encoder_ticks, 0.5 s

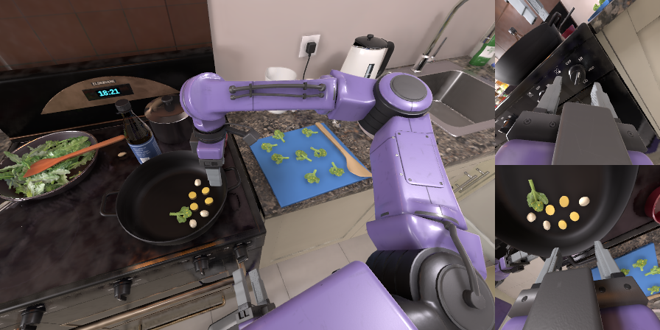R joints 109 40 83 108 -39 -109 39, 456 -111 1024, 0 1 -100, 89 -45 -1, 61. L joints -12 13 94 106 106 -90 64, 238 -90 848, 99 -17 0, -11 -63 -77, 56. Torso joints 733. Base. Head -26 50. Camera 119 -34 1445, 58 -28 -77, -44 -90 0
3285,2503,2990,3276,1599,804,2494,61,1912,2191,3120,3248,3257,1021,2781,56,733,0,0,2048,1753,2616

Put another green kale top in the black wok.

3264,2728,2987,3268,1577,732,2312,61,1911,2190,3120,3249,3257,1021,2781,56,733,0,0,2048,1754,2616
